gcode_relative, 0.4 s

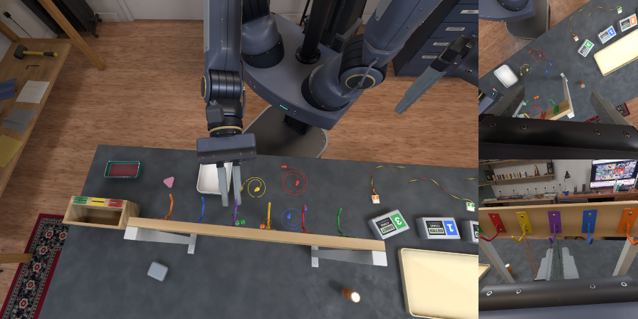R 562 200 1133, 66 70 -26, 73 -69 0, 13. L 349 379 1321, 0 0 -100, 0 100 0, 110. Camera 599 292 1570, -23 -29 -93, -67 74 -6

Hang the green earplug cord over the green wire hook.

T1 G91 G1 X13.8 Y14.6 Z-5.2 A0.1 B-0.4 C0.0 S0.0
